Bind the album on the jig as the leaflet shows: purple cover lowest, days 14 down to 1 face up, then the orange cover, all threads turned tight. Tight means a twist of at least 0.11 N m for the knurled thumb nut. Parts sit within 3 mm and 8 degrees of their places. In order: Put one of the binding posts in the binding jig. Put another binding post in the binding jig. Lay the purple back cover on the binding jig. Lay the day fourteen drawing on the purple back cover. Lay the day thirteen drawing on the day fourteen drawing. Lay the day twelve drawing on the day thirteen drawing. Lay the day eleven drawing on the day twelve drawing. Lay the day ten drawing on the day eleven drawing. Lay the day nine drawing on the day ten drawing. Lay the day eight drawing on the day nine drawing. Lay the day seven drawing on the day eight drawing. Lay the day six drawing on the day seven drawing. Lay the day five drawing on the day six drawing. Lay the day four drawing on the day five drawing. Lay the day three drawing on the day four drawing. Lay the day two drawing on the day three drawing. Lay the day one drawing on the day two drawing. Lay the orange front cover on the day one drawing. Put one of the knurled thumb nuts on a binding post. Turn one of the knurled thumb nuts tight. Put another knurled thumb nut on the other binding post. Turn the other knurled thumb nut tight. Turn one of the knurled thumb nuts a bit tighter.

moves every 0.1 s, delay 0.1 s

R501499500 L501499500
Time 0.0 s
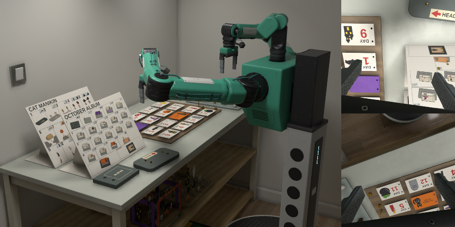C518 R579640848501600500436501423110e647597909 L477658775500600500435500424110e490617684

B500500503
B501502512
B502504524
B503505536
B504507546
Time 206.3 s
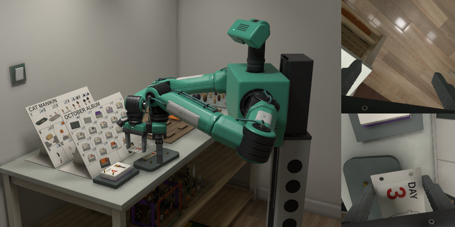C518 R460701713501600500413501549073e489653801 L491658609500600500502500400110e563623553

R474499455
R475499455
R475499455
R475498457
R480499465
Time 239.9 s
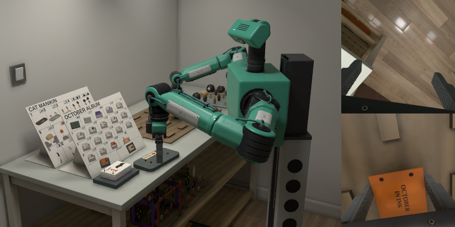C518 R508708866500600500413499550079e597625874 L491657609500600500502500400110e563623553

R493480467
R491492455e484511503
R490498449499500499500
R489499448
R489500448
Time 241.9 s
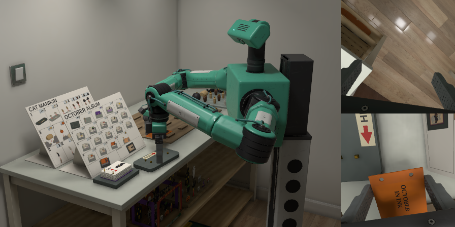C518 R480701755500600500413500550079e512652842 L491658609500600500502500400110e563624553

R479499452
R478499453
R478499454
R477499454
R475499454
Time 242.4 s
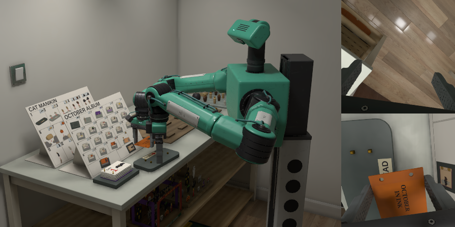C518 R469701731500600500413500550079e498654822 L491658609500600500502500400110e563624553

R475499455
R475499455499499501500
R475498455
R475498455
R476499455
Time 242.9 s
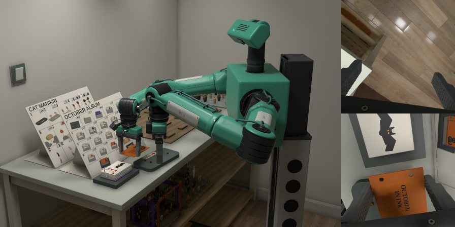C518 R453701702500600500413500549079e487652789 L491658609500600500502500400110e563624553

R476499455
R476498457
R480499465
R486499475
R491499486
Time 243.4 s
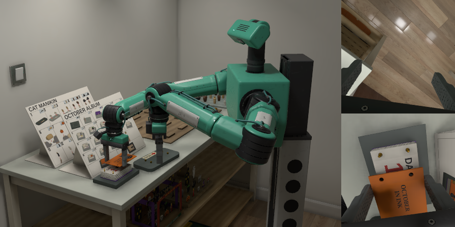C518 R442701681500600500413500549079e486649763 L491658609500600500502500400110e563624553

R495499493
R498499498500500500500
hold
hold
hold
hold
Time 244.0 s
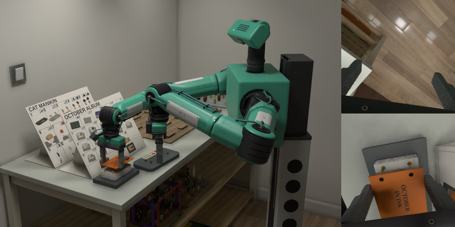C518 R440701678500600500413500549079e486648760 L491658609500600500502500400110e563624553

hold
R501499503
hold
hold
hold
R499501496
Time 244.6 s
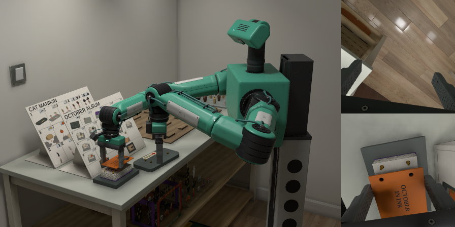C518 R440702679500600500413500549079e486648761 L491658609500600500502500400110e563624553

R497503493
R498504495
R499505499
R500505501
R501505501
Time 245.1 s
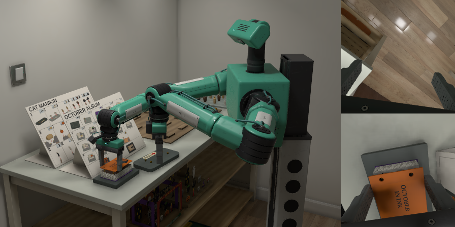C518 R439704677500600500413500549079e487649757 L491658609500600500502500400110e563624553

R501506501
R501506501
R501503501
hold
R501499501
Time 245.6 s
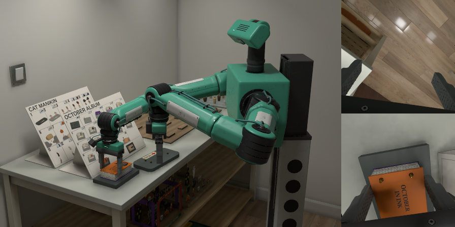C518 R439707677500600500413500549079e487650757 L491658609500600500502500400110e563624553

hold
R501499501500500500510
R501499501500500500509
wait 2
R502497501
R503490504
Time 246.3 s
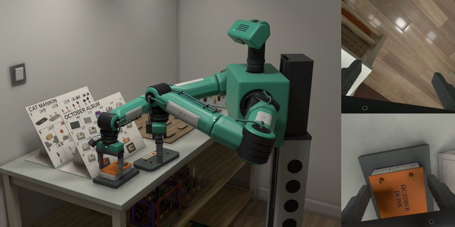C518 R439707676500600500413500549088e487650757 L491658609500600500502500400110e563624553

R506484511500500500460
R512487525500500500460
R518493539500500500466
R522498546
R524500549
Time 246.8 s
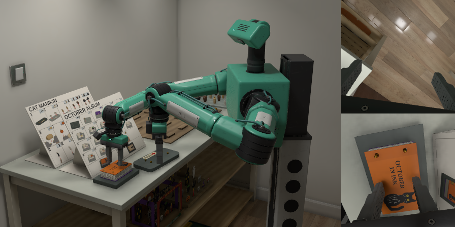C518 R445702689500600500413499549033e485650776 L491658609500600500502500400110e563624553

R524500549
R524500549
R524501549
R524501550
R524501549
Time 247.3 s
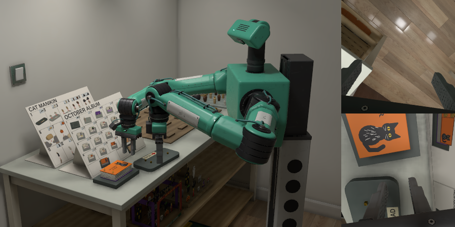C518 R457702716499600500413499549033e491652806 L491658609500600500502500400110e563624553

R524501549
R524500549
R523500550
R523501550
R524501549500500500500
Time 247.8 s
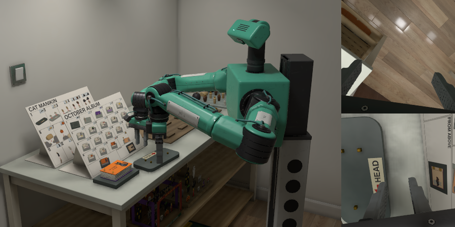C518 R470703743500600500413500549033e504652832 L491658609500600500502500400110e563624553

R524501549
R524500549
R523501549
R523501549
R524500548
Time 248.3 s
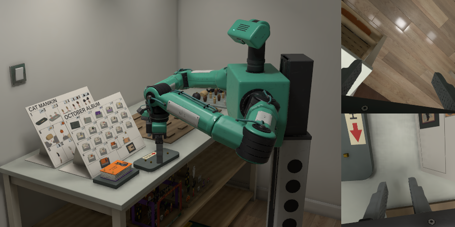C518 R482703769499600500413500549033e526649855 L491658609500600500502500400110e563624553

R524500548
R523500549
R523501548
R523501548
R523500548
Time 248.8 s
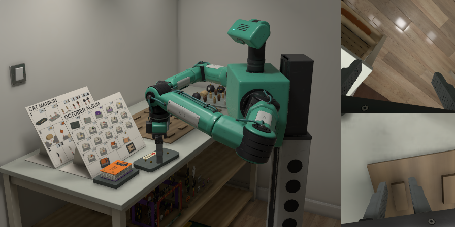C518 R495704796500600500413500549033e556642870 L491657609500600500502500400110e563624553

R523500548
R523500548500501500500
R524500548
R523500548
R523500548e547482499
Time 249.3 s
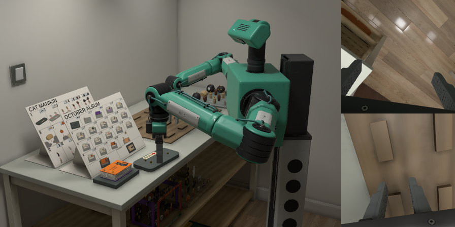C518 R508704823500600499413500550033e586629875 L491657609500600500502500400110e563624553

R523500548
R523500547
R524500548501500500500
R524500548
R523500548e527489491
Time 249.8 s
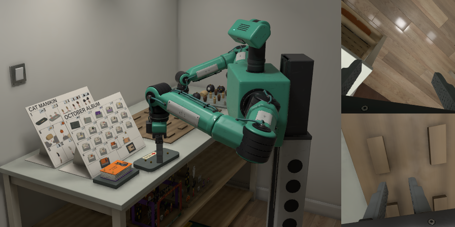C518 R520705850500600500413500550033e608620871 L491657609500600500502500400110e563624553

R523500548e525494492
R523500547
R524500548
R524500548
R523500547e511499495
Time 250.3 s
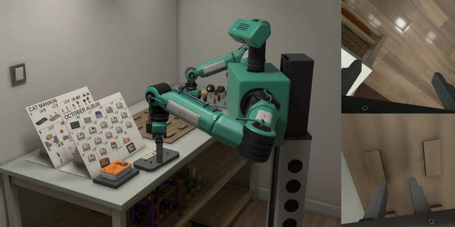C518 R531705874500600500413500550033e618616868 L491657609500600500502500400110e563623553

R523500547e509501496
R523500548e507501497
R523500548e503501499
R523500547e502504500
R522500544
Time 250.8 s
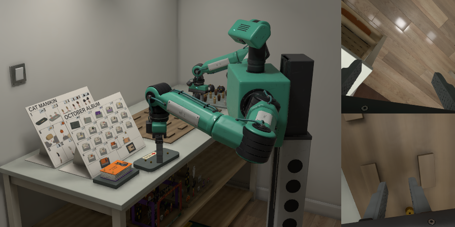C518 R545705903500600499413500550033e623617866 L491657609500600500502500400110e563624553

R519500536
R514499528
R509499518
R505499509
R503499503
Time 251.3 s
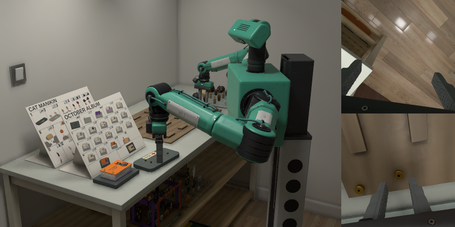C518 R552706920500600499413500550033e621618866 L491657609500600500502500400110e563624553

hold
hold
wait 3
R501499498
hold
R501498498
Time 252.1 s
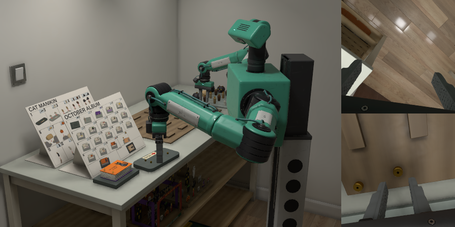C518 R553706920500600500413500550033e622618866 L491657609500600500502500400110e563624553

hold
R500499499
R500501499
R499508498
R498516496
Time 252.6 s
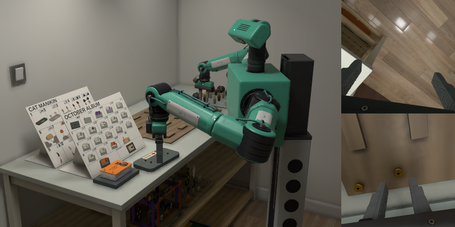C518 R553706919500600500413500550033e621618867 L491657609500600500502500400110e563624553

R498517497
R499515498
R500511499
R501508499e499505501
hold
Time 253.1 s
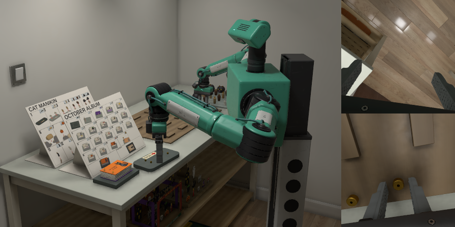C518 R552715918500600500413500550033e619620868 L491657609500600500502500400110e563624553

R501500500
hold
R500499499500500500480
hold
hold
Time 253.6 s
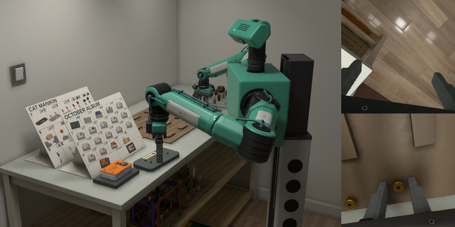C518 R552716918500600500413500550022e619620868 L491657609500600500502500400110e563624553

hold
R501493500
R501483500500500500495
R500473495
R496465488
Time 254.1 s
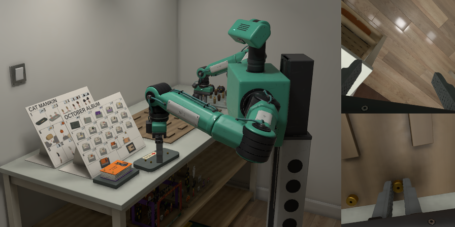C518 R551711918500600500413500550016e621618867 L491657609500600500502500400110e563624553

R490469477e511493494
R485482465e507495496
R479493457e503496498
R477498453e499497500
R476499450e495498502
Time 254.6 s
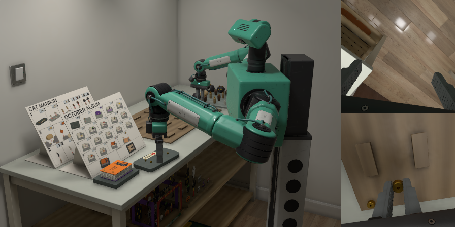C518 R543700901500600500413500550016e623615865 L491657609500600500502500400110e563624553

R477499450e493500503
R477499450e489503505
R476499450
R476499451
R477500450
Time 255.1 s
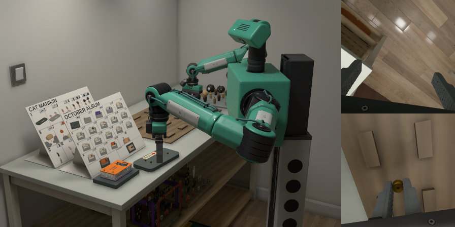C518 R530700874500600500413500550016e617616868 L491657609500600500502500400110e563623553

R476499450
R476499450e472514510
R477499451e470517510
R477499451
R476499451
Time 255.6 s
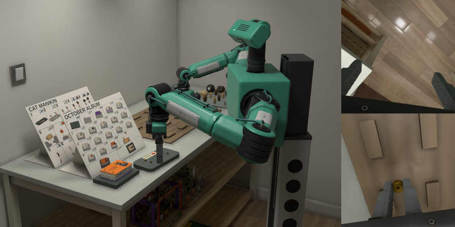C518 R516700846500600500413500550016e600623873 L491657609500600500502500400110e563623553

R476499450
R477499450
R477499450
R477499451
R476499451
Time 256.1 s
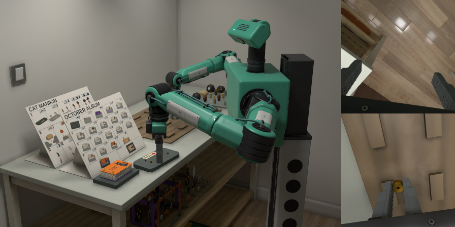C518 R503700819500600500413500550016e573635874 L491657609500600500502500400110e563624553

R476499451
R476499450e441519484
R477499450
R477499451
R477499451
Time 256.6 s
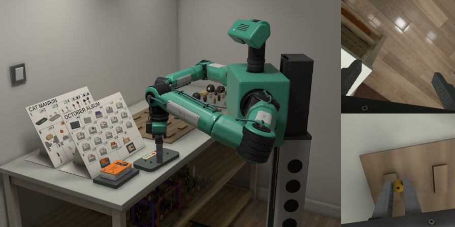C518 R489700791500600500413500550016e541646864 L491658609500600500502500400110e563624553

R477499451
R477499451
R477499451
R477499451
R477499451499499500500e460503459
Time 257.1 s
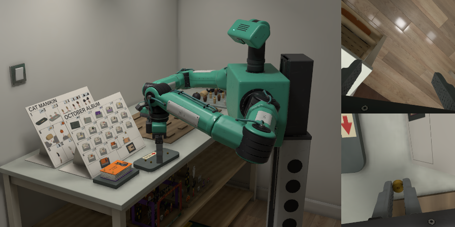C518 R476700764500600501413500550016e514653844 L491658609500600500502500400110e563624553

R477499451e463502457
R476498452
R477499452
R477499451
R477499452
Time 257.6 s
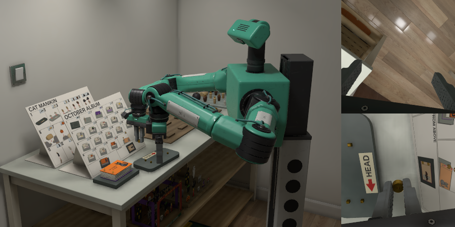C518 R462701736501600500413501549016e496654819 L491658609500600500502500400110e563624553

R477499452
R477499452
R476499452
R476499453
R476499453
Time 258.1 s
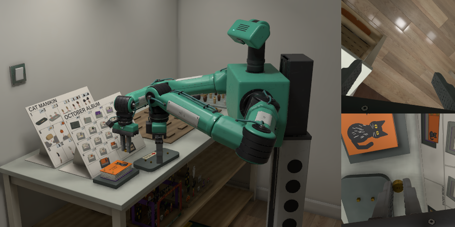C518 R450701711501600500413501549016e488653796 L491658609500600500502500400110e563624553

R476499452
R477498453
R480499458
R483499467
R488499478
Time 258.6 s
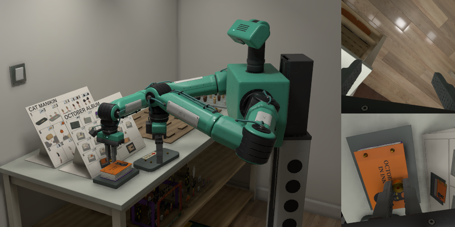C518 R438701685501600500413501549016e485648764 L491658609500600500502500400110e563624553

R493499488
R496499495
hold
hold
hold
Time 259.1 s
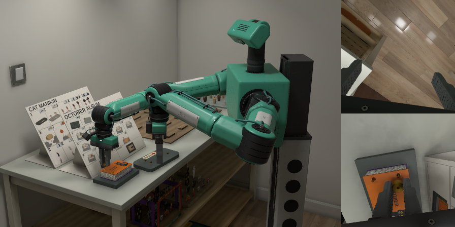C518 R433701677500600500413500549016e487646754 L491658609500600500502500400110e563624553

hold
hold
R501499503
hold
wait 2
R500502497
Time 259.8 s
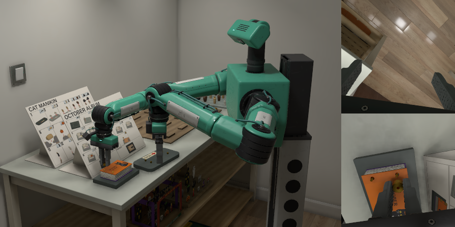C518 R433701678500600500413500549016e487647755 L491658609500600500502500400110e563624553

R498505495
R499505497
R500503500
R501503501
R501503501
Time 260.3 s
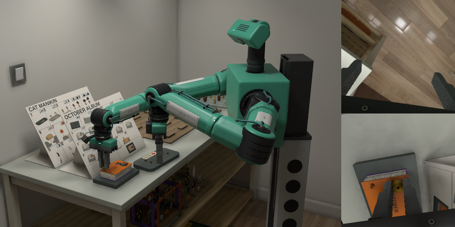C518 R432704676500600500413500549016e488648752 L491658609500600500502500400110e563624553

R501503500
R501503500
hold
hold
R501500501500521500500
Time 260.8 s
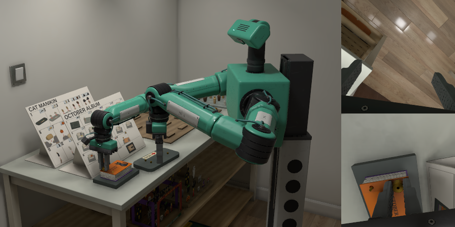C518 R432705676500600500413500549016e488648751 L491658609500600500502500400110e563624553

R501500501500541500500
R501500502499547500500
R501500502499548500500
R501500501499549499500
R502500501500549499500
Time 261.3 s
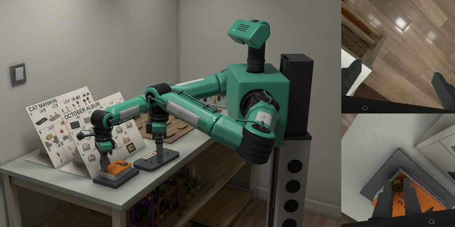C518 R432705676500600500481500598016e488649751 L491658609500600500502500400110e563624553

R502500501500548500500e503508496
R502500501500548500500
R501500501499548500500
R501500501499548500500
R501500501499548499500
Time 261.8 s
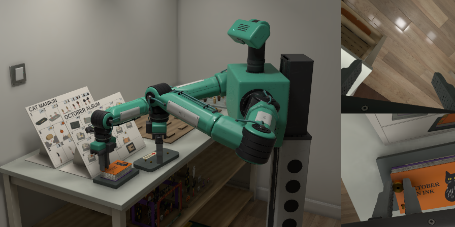C518 R432705676500600500560500580016e489652751 L491658609500600500502500400110e563624553

R501500501500548499500
R501500501500548500500
R501500501500548500500
R501500501499548500500
R501500501499541500510
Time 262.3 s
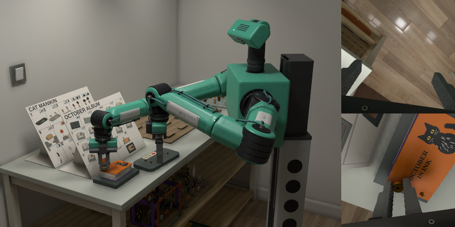C518 R432705676500600500600500492016e489654750 L491658609500600500502500400110e563624553

R501500501500505500509
R501500501500466500500
R501498501500449501500
R501498502500446501500
R501498502500446500500
